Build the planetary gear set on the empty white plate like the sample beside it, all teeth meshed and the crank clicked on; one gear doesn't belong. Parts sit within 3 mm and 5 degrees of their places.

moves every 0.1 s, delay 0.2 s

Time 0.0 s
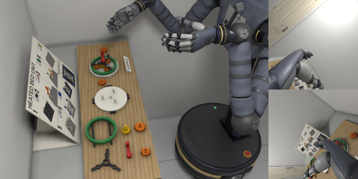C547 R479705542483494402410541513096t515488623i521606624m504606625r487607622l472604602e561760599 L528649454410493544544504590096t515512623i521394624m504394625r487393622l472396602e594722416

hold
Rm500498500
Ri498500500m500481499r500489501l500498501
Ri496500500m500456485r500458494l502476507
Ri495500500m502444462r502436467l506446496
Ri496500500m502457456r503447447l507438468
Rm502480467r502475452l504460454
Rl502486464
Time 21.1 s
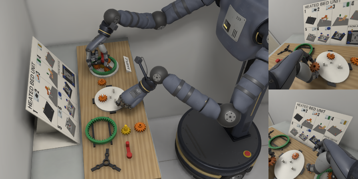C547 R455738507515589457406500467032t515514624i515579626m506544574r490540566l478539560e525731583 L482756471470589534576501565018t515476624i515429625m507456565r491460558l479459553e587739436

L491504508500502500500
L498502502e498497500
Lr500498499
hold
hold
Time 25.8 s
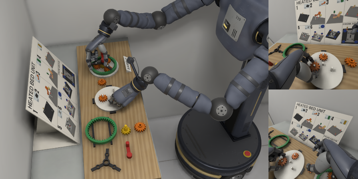C547 R454738507515589457406500467032t515514624i515579626m506544574r490540566l478539560e525731583 L475763477471589535577500564017t515475624i516430625m507455563r490457556l478458551e581739444

L501499500t502492499i500509498
L501497500
L501497501i500510498
L501497501499499500500t502490498i501511498
L501498501499498500500t501494499i501507499
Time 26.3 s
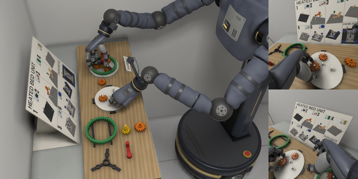C547 R454738507515589457406500467032t515514624i515579626m506544574r490540566l478539560e525731583 L475763477471589535577499564017t515475624i515430625m507455563r490457556l478458551e581739443

L501501501t501497499i501504499m500500501r500500501l500500501
L501503501t500497499m500500502r500501502l501501502
L501504500
L500505500m500501502r500501502l501501502
L500505500
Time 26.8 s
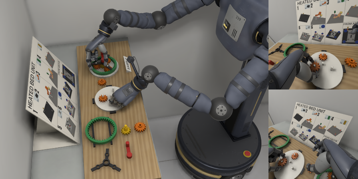C547 R454738507515589457406500467032t515514624i515579626m506544574r490540566l478539560e525731583 L475763477470589534576500565018t516475624i515430625m507455564r490458557l478459552e581739444

L501505500t500495499i500505499
L501505500t500494499i500506499
Lt500492499i500507499m500499499r500499499l500499499
Li501508499m500499498r500499498
Lt500490498i501510498l500499498
Lm500500498r499499498
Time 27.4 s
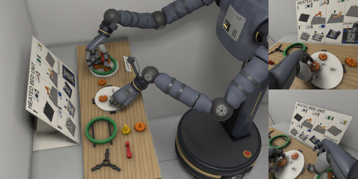C547 R455738507515589457406500467032t515514624i515579626m506544574r490540566l478539560e525731583 L475764477470589534576501565017t516475624i515430625m507456565r490458558l479459553e581739444

L500502500
L500501500500501499500
L500501499500503499500
L501502499500504499500
L501504499
L501506499
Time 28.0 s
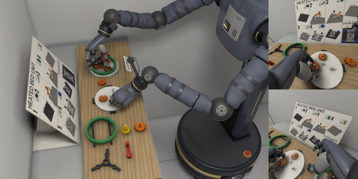C547 R454738507515589457406500467032t515514624i515579626m506544574r490540566l478539560e525731583 L475764477471589535577500564017t516475624i515430625m507456563r490457556l478458551e581739444

L501508500
L501508500
hold
hold
L501506499t500495499i501506499
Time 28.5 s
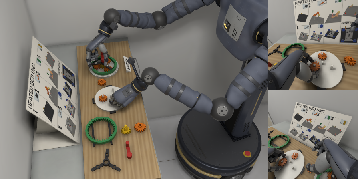C547 R455738507515589457406500467032t515514624i515579626m506544574r490540566l478539560e525731583 L475764477471589535578501562017t516475624i515431625m507456563r490457556l478458551e581739443

L501505499500499498500t500499500i500501500
L500504500t500501500i500499500
L500502499500500499500t500503500i500497500
L500488498t500504500i500496500
R501501500501500500500 L498474494499500499500t499500500i499500500
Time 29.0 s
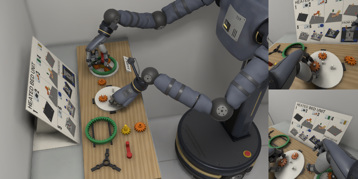C547 R454738507515589457406500467032t515514624i515579626m506544574r490540566l478539560e525731583 L476765477472589535578500563019t517476624i515429625m507456563r490457556l478458551e581739444

R506511501506500502500 L492466483496501497500t499509500i500493500m500501503r500501502l500501501
R511523502511500504500 L487469471493502494500t499509500m500500506r500500504l500501503
R513532503514500505500 L484478462490502493500t498509499m500502507r500501504l500501503
R513536503515500505500 L482488459489502492500m500500506l501502506e482468493
R510531502511500503500 L482497458489502492500t499500500m500500505r501503504l501501504
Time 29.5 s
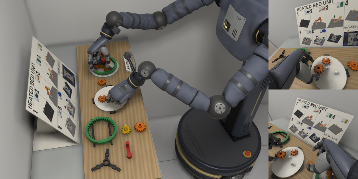C547 R457743508512593464406500467032t515514624i515579626m506544574r490540566l478539560e527732584 L473753470477592531579499561031t516485625i515422625m507456566r490458558l478459552e576731441

R506522501506500502500 L482503460490502493500t500498500m500499504r500502504l500500503
R503512500 L487509470492502494500r500501504l500500502
R501504500501500500500 L491510480494501496500r500500502
L496507491r500500502
Li500499501l501500501
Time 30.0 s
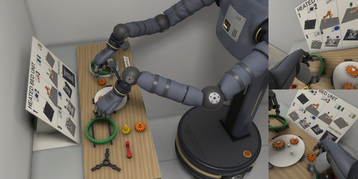C547 R461757510507598480406500467032t515514624i515579626m506544574r490540566l478539560e530737586 L465752449492599514581499558034t515487624i515420625m507456574r490460564l478460558e567718440

hold
hold
R491505501
R484511503
R486516503
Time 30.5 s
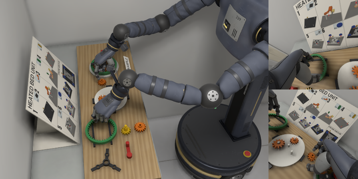C547 R461757510507598481406500467032t515514624i515579626m506544574r490540566l478539560e530737585 L464754446493599511581499558034t515487624i515419626m507456574r490460566l479461559e566717441

R493518502t500504500i500496500
R498517501t500505500i500495500
R500513500i500494500
R500507500t500504500i500494500
Rt500504500i500494500
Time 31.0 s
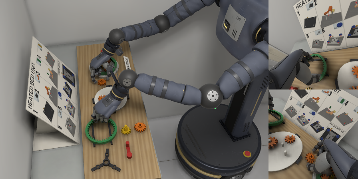C547 R455765511507598481406500467028t515517624i515576626m507544574r490540566l478539560e530737584 L464754446493599511581499558034t515487624i515419626m507456574r490460566l479461559e566717441

Ri500494500
Rt500504500i500494500 L500500500
Rt500501500i500496499
Rt500506499i501493498m500500498r500501499l501500498
Rt501511498i502489497m500500497r500500497
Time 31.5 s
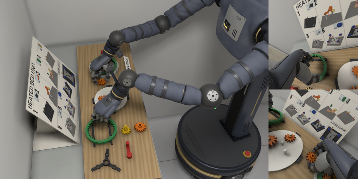C547 R455767511507598481406500467021t515521624i515570626m507544574r490540566l478539560e531738584 L464754446493599511581499558034t515487624i515419626m507456574r490460566l479461559e566717441

Ri502489497l501500497
Rt500513498i501489498m500500497r500500497
Rt500510498i500491498m500500497r500500497l501500497
R500498500t500505499i500496499m500500497r500500497
R501486499m500500497r500500497l500500498
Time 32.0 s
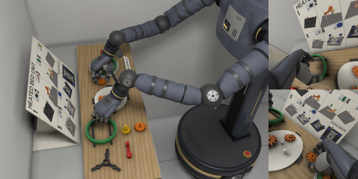C547 R455767511507598481406500467019t515522624i516568625m507544571r490540563l479539557e531738584 L464754446493599511581499558034t515487624i515419626m507456574r490460566l479461559e566717441

R503472496499501500500i501495499m500500497r500501498l500501499
R512467486499503500500
R522472474500506500500
R529483466500507500500t501506499r499501500l500501500e501501481
R529493465500508500500t501505499e499498485
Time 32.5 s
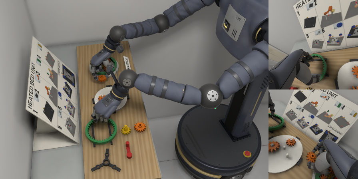C547 R457758508507598480405500469020t515521624i515569625m507544566r491540559l479540554e529736583 L464754446493599511581499558034t515487624i515419626m507456574r490460566l479461559e566717441

R523503473500506500500t501506499i501493499l500500499e501499489
R515508483500504500500t501508499i501492499r500501499l500500499e504502491
R508507492t500506499i501494499m500501499r500501498
Rt500505499i500495499m500501500r500501499
hold
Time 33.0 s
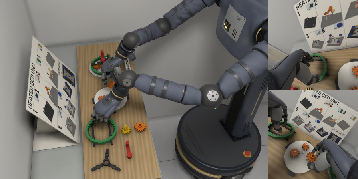C547 R470755493504598479402499480020t516522624i515569625m507544566r490541559l479541554e530736575 L464754446493599511581499558034t515487624i515419626m507456574r490460566l479461559e566717441

R500500500m500500501r500500501
Rl500500501
R499501500
R498502499501499500500
R499503499
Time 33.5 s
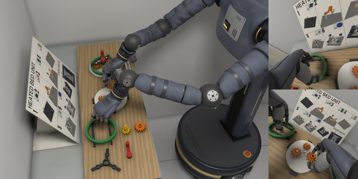C547 R471755493504598479402500481020t515521624i515569625m507544566r490542559l478541553e530736575 L464754446493599511581499558034t515487624i515419626m507456574r490460566l479461559e566717441

R500504499
R500506500
R500505500
R501505501
R501505500
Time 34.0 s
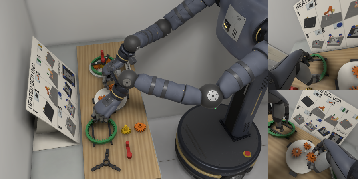C547 R470757492504598480402500480020t515521624i515569625m507544566r490542559l478541554e531736574 L464754446493599511581499558034t515487624i515419626m507456574r490460566l479461559e566717441

R500505500
R500505500
R500505500
R500505500
R500505500
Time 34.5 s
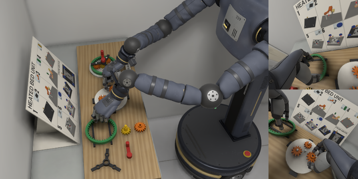C547 R470760493504598480402500480020t515522624i515569625m507544566r490542559l478541554e531737575 L464754446493599511581499558034t515487624i515419626m507456574r490460566l479461559e566717441

R500505500
R501505500
R501505500
R500505500
R500504500
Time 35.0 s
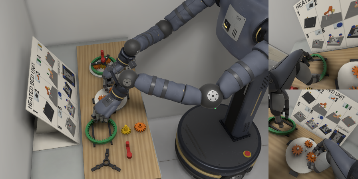C547 R470763493504598480402500480020t515522624i515569625m507544566r490542559l478541554e532738575 L464754446493599511581499558034t515487624i515419626m507456574r490460566l479461559e566717441

R500502500
hold
hold
Rt500506499i502493499l501500499 Lt500501500i500498499m500500501
Rr500500499 Lt500513501i501485497m499496513r500501505l500501501
Ri501493499m500500499 Lt500530497i503470493m497475534r498491529l500500517
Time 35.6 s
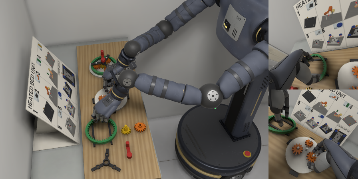C547 R470764493504598480402500480020t515522624i515569625m507544566r490542559l478541554e533739575 L464754446493599511581499558034t515487624i515419626m507456574r490460566l479461559e566717441

Lt500541487i505461487m497436538r496456548l497481540
Lt499536483i505467485m498421522r495421537l492439540
Lt498522485i503478487m500440503r497420512l490418512
Lt501509492r502452494l490433487
Lt501504496m501489495r503482493l498470483
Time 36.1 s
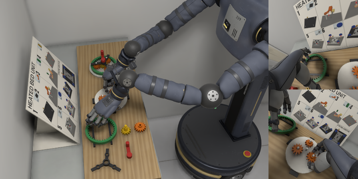C547 R470764493504598480402500480020t515522624i515569626m507544565r490542558l479541553e533739575 L464754446493599511581499558096t514530612i520377612m503389616r485406616l474427606e566717441

Lr502491495l501490490
Rt500503500i500497500 L498505494500501500500l502495494
R500501500500499500500t501500500i500499500 L494513484500501501500
Rt500498500i500502500 L492519480500501501500
R500501500500500500500t500497500i500503500 L493522485
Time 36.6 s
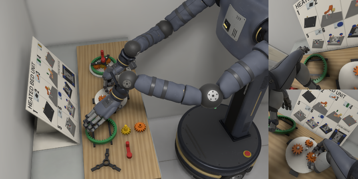C547 R470764493504598480402500480020t515521624i515569626m507544565r490542558l479541553e533739575 L463755444493599511582499558096t515536606i521370607m504370609r488370605l470376584e566717441

R499492501t500496500i500504500 L496521492t500495505i500505505m500505505r500506505l501504505
R498475503499500499500t500494500i500509500m500500502r500500502l500500502 L499518497500500501500
R495458507497499499500t500502500i500501500m500499503 L500511499i500505504m500505504l501504505
R492450512496498499500t500505500m500499505r500498503l500499504 Lt500497503i500506505m500506504r500505504l502505505
R488448518495497499500m500500506r500498503l500499504 Lt500497502i500506504m500506504r500505504l501505505
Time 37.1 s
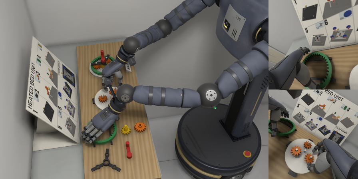C547 R470757493505598479402500479029t515516624i515576626m507544566r490542559l479541554e531738575 L461766439492599512582500557096t515532610i521374611m504374613r488374609l470378587e566718443

R485449522494497498500t500503500r500498503l501498503 Lt500497502i500505504r500505504
R483451524493496498500m499500504r500500502l501499502e485479515 Lt500497501i500506504m500505503r500505504l500503503
R482452525493496498500r500500502l500500502 Lt500497502m500504504r500505504l500504503
R481454527492496498500r500500502 Lt500497502i501505504m500504504r500506504l501504503
R481455528492495498500i500499499r500500502l500500501 Lt500501500i501500500m500504503r500506504l500504503
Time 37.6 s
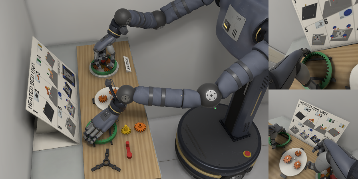C547 R462730504509595469404500473021t515522624i515573626m506544573r490540564l479539558e524728580 L461766439492599511582500557096t515528613i521382617m504382618r488381615l471384593e566719444

R482463527492496498500 Lt500502498i500502500m500502500r500506503l500505504
R484474522493497498500i500499500 Lt500498501i499504501m500502500
R490486515496497498500 Lt500492504i500506503m500503500
R496494507 Lt500489506i500507503m500504501
Lt500492504r500502501
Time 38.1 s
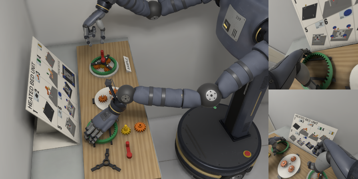C547 R453711516515589457406500466021t515522624i515572625m506543574r490540566l479539560e518718586 L461766439492599511582500557096t515529613i521385618m504385620r488389619l472391599e566719444

Lt498493503i500511505m500509503r500504501l500502502
R499501499 Lt496494502i500512505
L500501500r500505502
Lt495495501r501504501
hold
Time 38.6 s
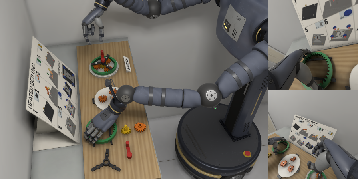C547 R453710517516589457406500465021t515522624i515572626m506543574r490540566l479539560e518716586 L461766439492599512582500557096t517524617i521383618m504384620r487388619l472393601e566718444

L500500501t495495501i500512505r501505502
L501489508
L503477517t494496501i500513505r501505502
L505472530r501506502
L508474542500499500500
L508479549e496500508
L508483549t497496500r501507502
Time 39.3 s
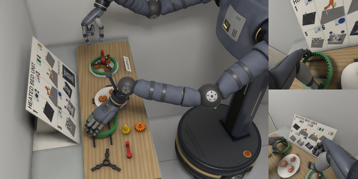C547 R453710517516589457406500465021t515522624i515572626m506543574r490540566l479539560e518716586 L462758446492599511582500557096t515524617i521384618m504384620r488388619l472394601e566719443

L508487550
L509494550500500499500
L508506547
L507518540500499500500
L504525524
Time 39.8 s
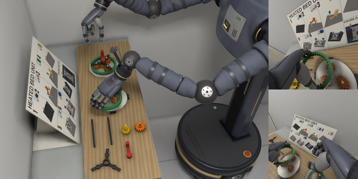C547 R453710517516589457406500465021t515522624i515572626m506543574r490540566l479539560e518716586 L466751472492599511581500558096t515524616i522384618m504384621r488388619l472394601e563720450

L501525508
L500515500
L501506499
hold
hold
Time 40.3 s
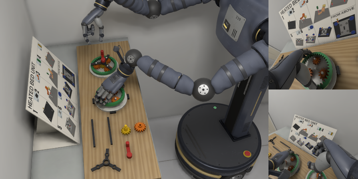C547 R453710517516589457406500465021t515522624i515572626m506543574r490540566l479539560e518716586 L468761484492599511581500559096t515524616i522384618m504384621r488388619l472394601e564725457

Lt497496501i499513504m501510502r501507502
L500500499500499500500
L500501499500498500500
L500503500
L500504501
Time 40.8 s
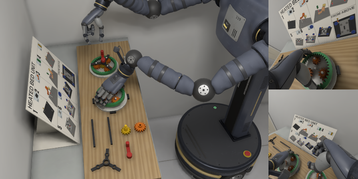C547 R453710517516589457406500465021t515522624i515572626m506543574r490540566l479539560e518716586 L468761483492599511581500559096t516524616i521384618m505384621r488388619l472394601e564725457

L500504500
L500504500
L500505500
L500505500e500499499
L500504500
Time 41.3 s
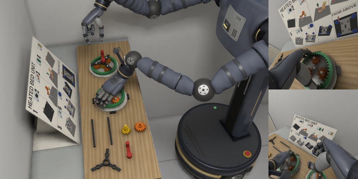C547 R453710517516589457406500465021t515522624i515572626m506543574r490540566l479539560e518716586 L468763483491599511580500560096t516524616i521384618m505384621r488389619l472394601e564726457

L500503499
L501503500
hold
hold
hold
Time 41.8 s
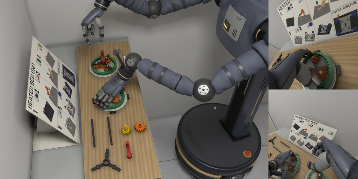C547 R453710517516589457406500465021t515522624i515572626m506543574r490540566l479539560e518716586 L468765483491599511580500560096t516524616i521384618m505384621r488389619l472394601e564726457

L501500500
L501499500
hold
Lt496497501i499509504m500507502r501505502
Lt499499501i500503502m500502501r500502501
Lt500501499i500499499m500499499r500499500l500499499
Lt498502498i500498498m500498498r500498498l500498498
Lt502504497i500497497m500497497r500497497l500496497
Lt499505497i500496497m500496497r500496497l499493495
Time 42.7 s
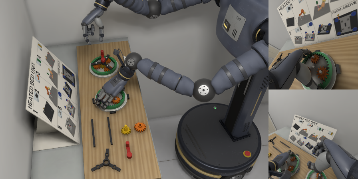C547 R453710517516589457406500465021t515522624i515572626m506543574r490540566l479539560e518716586 L468765483491599511580500560096t517525616i521383618m504383620r488388619l472394601e564726457

L500497498t500509492i500491493m500489491r500485488l498484486
L501487492501499500500t499506494m500491492
R502501498 L501476484502498501500t499501499i500497497m500496496r500492493l499490491
R507506486 L502472470502496503500t499502497i500496496m500496496r500494495l498492491
R513512473 L503475458503494504500t500502498
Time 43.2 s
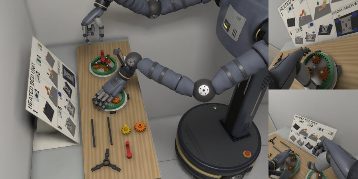C547 R453710517516589457406500465021t515522624i515572626m506543574r490540566l479539560e518716586 L468763482491599511579500561096t516535608i522374611m504373612r488375609l471383593e565726456

R519517462 L504479451504493504500
R521520457499501500500 L503482450504494504500t500501499r500499499e513495470
R522521456 L503484450504494504500
R521522457 L503484450504493504500
R521521456e503504487 L504485450504493505500
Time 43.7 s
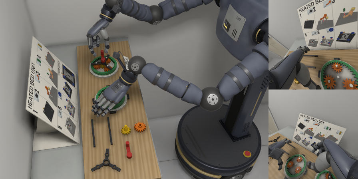C547 R460717502516589457406500466021t515522624i515572626m506543574r490540566l479539560e520722580 L469751461483597516573501568096t515536606i522370607m504369608r487369604l470376585e570724442

R522521456e498496494 L503486449504493505500
R521521458e501498488 L503488449504493504500
R521522458e507504478 L503488449504493504500
R521522457 L504488449504493505500
R521522457 L504489449504493505500
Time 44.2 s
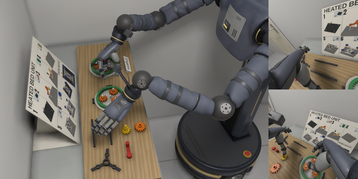C547 R472729479516589456406500466021t515522624i515572626m506543574r490540566l479539560e523724571 L471743433473594520563501577096t515536606i522370607m504369608r487369604l470376585e577721430

R521523457 L503491449504493505500
R521523458499500500500 L503493451504493504500
R521523459e506495477 L503497460503494503500
R520524461e500487482 L502500472502496503500
R515521470e499487485 L501501486
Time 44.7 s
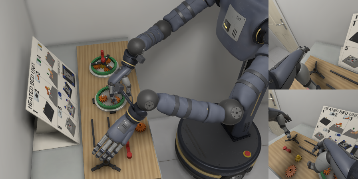C547 R483741456516588456406500466021t515522624i515572626m506543574r490540566l479539560e529727556 L473737406463590523553500585096t515536606i522370607m504369608r487369604l470376585e581718423

R510516480e501491489
R505509490e500495494
L500500501
hold
hold
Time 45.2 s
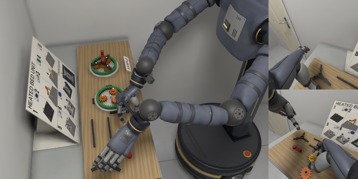C547 R491751441516588456406500466021t515522624i515572626m506543574r490540566l479539560e530722548 L473737398459588524550500587096t515536606i522370607m504369608r487369604l470376585e582717422

R491502498e498492496
R484506495e496485493
R487513496e496487495
R495519499e498495498
R499518501
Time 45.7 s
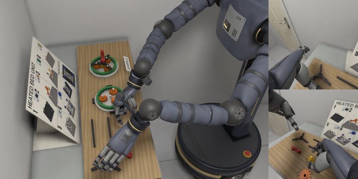C547 R487752440516588455406500466021t515522624i515572626m506543574r490540566l479539560e529718547 L473737398459588523550500587096t515536606i522370607m504369608r487369604l470376585e582717422

R500515501t500503500i500495499e500501500
R500512500t500504500i500494499e499499500
R499509500i500495500e499498500
R500505500t500504500i500496500
Rt500503500i500497500
